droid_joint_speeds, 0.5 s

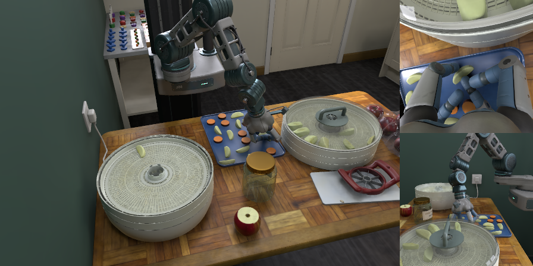R joints 8 -41 43 113 -22 22 98, 451 266 13, -20 28 -94, 52 -78 -35, 13, tips 0 -35 162, 20 0 125, 0 -3 147, -20 0 125. Torso joints 585. Base. Camera 1352 -114 772, -79 12 -60, 18 98 -5

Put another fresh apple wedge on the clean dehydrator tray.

[0.00, 0.00, -0.21, 0.05, -0.03, 0.15, 0.06, 1.00, 0.000, 0.003, 0.001, 0.000, 0.000, 0.000, 0.000, -0.004, -0.004, 0.000, 0.000, 0.000, 0.000, 0.000, 0.000, 0.000]
